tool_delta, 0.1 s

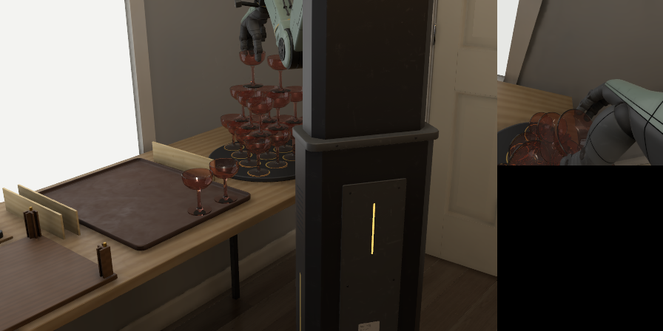R 2 380 2011, 0 100 0, -31 0 95, 76, tips 20 7 149, 31 103 150, 8 101 150, -14 52 67. Camera 1509, -1 35 94, 100 3 0

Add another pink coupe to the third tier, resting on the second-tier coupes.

R500499510500500500485t501514500i500493500m500494500r500500500
